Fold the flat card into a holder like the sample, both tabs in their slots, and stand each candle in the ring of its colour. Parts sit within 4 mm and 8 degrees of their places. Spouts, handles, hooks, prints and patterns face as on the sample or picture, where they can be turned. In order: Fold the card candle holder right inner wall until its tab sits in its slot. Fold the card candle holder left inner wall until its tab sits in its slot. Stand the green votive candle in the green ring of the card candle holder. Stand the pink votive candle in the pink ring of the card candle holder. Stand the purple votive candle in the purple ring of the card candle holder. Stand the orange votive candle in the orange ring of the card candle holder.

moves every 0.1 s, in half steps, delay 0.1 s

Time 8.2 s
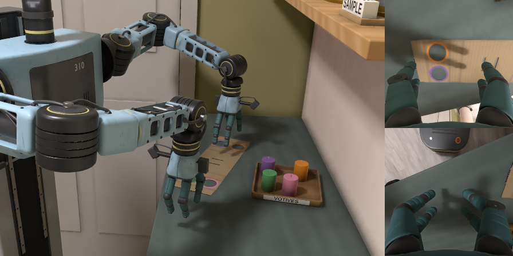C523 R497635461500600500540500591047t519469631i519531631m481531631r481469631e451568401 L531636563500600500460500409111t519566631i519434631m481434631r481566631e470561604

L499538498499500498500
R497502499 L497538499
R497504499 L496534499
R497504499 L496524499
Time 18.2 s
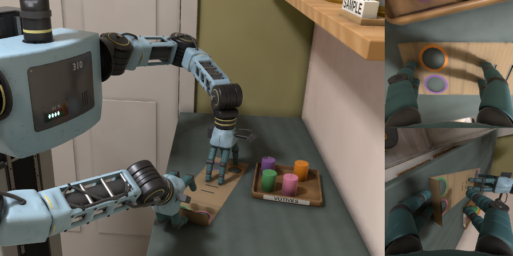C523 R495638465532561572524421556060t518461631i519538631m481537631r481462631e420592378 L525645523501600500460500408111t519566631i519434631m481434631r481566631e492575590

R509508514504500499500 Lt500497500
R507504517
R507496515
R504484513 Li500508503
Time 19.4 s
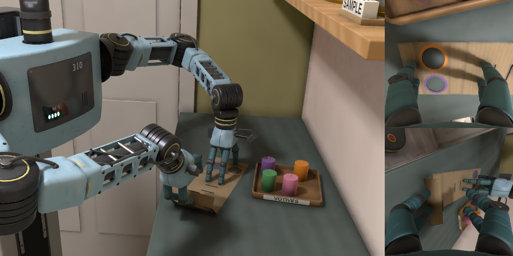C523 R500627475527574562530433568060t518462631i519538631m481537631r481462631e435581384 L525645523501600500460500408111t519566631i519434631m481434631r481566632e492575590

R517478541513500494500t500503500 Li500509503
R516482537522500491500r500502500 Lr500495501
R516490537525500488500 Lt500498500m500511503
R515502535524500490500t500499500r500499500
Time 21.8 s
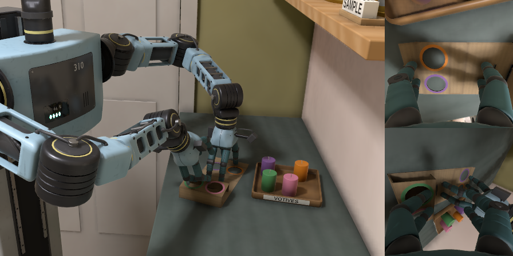C523 R509631500546571553513436575060t519462631i519538631m481537631r481462631e450584403 L525645523500600500460500408111t519566631i519435632m481435632r481566631e492575590

hold
Rt500502501 Lm500508503
Lt500498501
Li500505502
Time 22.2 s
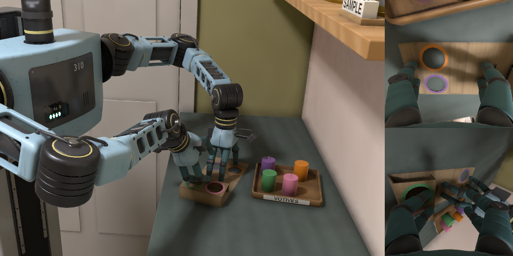C523 R509631500546571553513436575059t519463632i519538631m481537631r481462631e450584403 L525645523500600500460500409111t519566631i519435631m481434632r481566631e492575590

R500500500t500501500 Lm500508502r500495501
Lt500498501
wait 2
R498500494t500500499
R495500491
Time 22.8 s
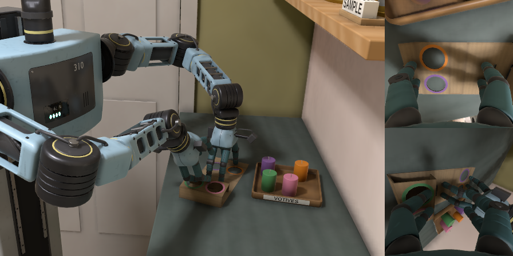C523 R509631500546571553513436575059t519463632i519538631m481537631r481462631e450584403 L525645523500600500460500409111t519566631i519434631m481435631r481566631e492575590

R495502491 Li500505501m500507502
R496504493 Lr500496502
R496508495t500499500 Lt500499500
R497510497
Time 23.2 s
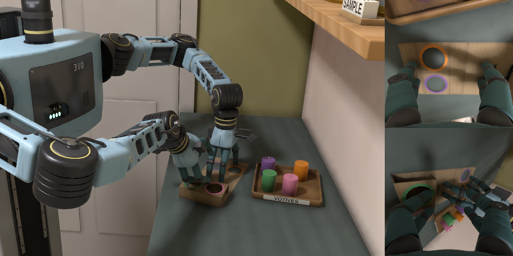C523 R509631499546571553513435575059t519463631i519538631m481537631r481462631e449584402 L525645523501600500460500409111t519566631i519435631m481435631r481566631e492575590

R500510500 Li500504502
R501506504 Lt500498501
R501506504 Lm500506503
R498508501r500498501
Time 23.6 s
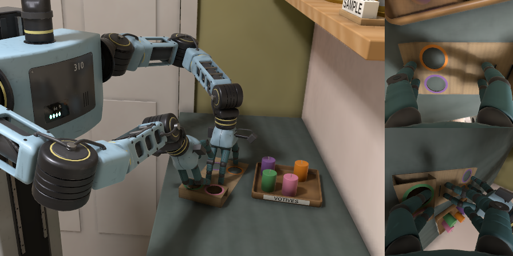C523 R509633499546571553513436575060t519462631i519538631m481537631r481463631e449585402 L525645523500600500460500409111t519566631i519434631m481435631r481566631e492575590

R497508499
Rr500496501
R498496501r500494501 Lt500499501
R498486501r500492501
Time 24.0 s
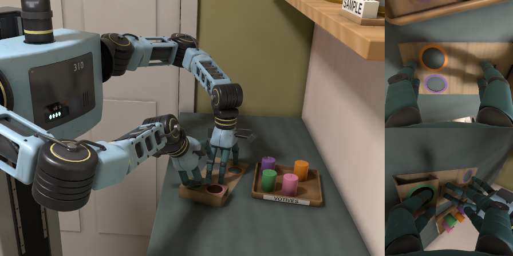C523 R509633499546571553513436576060t519462631i519538631m481537631r481467631e449585402 L525645523500600500460500409111t519566631i519434631m481434631r481566631e492575590

R498486501
Rr500494500 Li500504501
Lm500506502
Lt500499500
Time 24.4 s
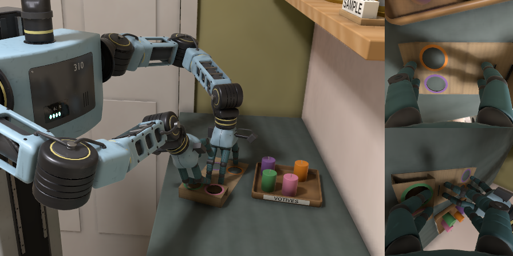C523 R509631499546571553513436575061t519461631i519538631m481537631r481460632e449584402 L525645523500600500460500409111t519566632i519434631m481434632r481566631e492575590

Li500503501
Rt500501501
R499500503r500499499
R501500504r500500499
R502502506t500502500 Lm500506501r500497501
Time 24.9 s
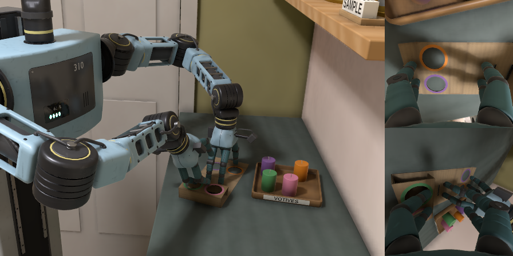C523 R509631499546571553513436575061t519461632i519538631m481537631r481459631e449584402 L525645523500600500460500409111t519566631i519434631m481434631r481566631e492575590

Rr500502500
R499502503r500502500
R499502503 Lr500497502
R499504503
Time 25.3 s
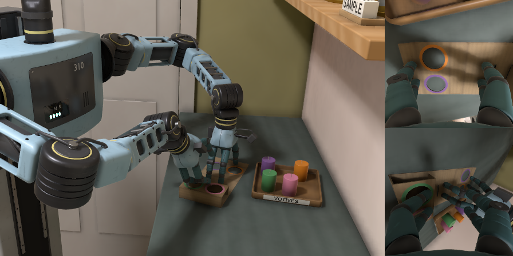C523 R509632500546571553513436575060t519462631i519538631m481537631r481461631e449585403 L525645523500600500460500409111t519566631i519434631m481435631r481566631e492575590

R500510500r500501500 Li500503502m500505502
R499510498
hold
R497500499t500499500r500498501 Li500503501
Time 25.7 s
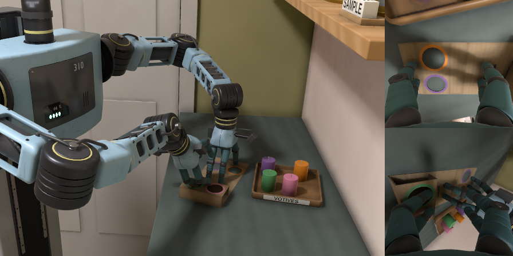C523 R509633500546571553513436576059t519463631i519538631m481537631r481465630e449585403 L525645523500600500460500409111t519566631i519434632m481434631r481566632e492575590

R498488501 Lt500499500r500497500
R498482501r500496501
hold
Rr500499500 Lm500505503
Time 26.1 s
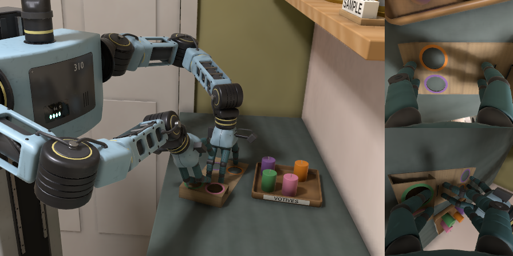C523 R509631500546571553513436575061t519461631i519538631m481537631r481462631e449584403 L525645523500600500460500409111t519566631i519434631m481434631r481566631e492575590

hold
hold
R497500497 Lm500505502
R496504495t500501499
